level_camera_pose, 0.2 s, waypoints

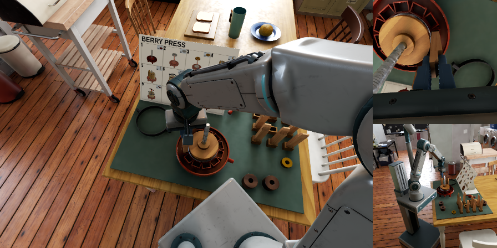R -2 535 261, 0 100 0, -99 -1 -14, 10. Base. Head 52 61. Camera 763, 0 87 49, 100 0 0
R500634315500600500401499486010 B500500500 E500500

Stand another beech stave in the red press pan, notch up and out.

R500635315499600500401499485000
